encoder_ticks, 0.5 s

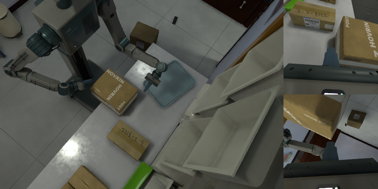R joints -41 24 133 73 -62 73, 241 -140 208, 24 83 -50, -87 -5 -50, 0. L joints 24 -2 79 54 -100 106, 602 52 200, -5 -81 -58, -99 -2 11, 0. Torso joints 880. Camera 834 -462 1614, -15 31 -94, 80 59 7
1587,2321,3564,2883,1337,2875,0,2321,2025,2941,2658,915,3256,0,880

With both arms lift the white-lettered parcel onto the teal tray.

1488,2316,3560,2876,1449,3145,0,2392,1995,2764,2711,857,3051,0,880
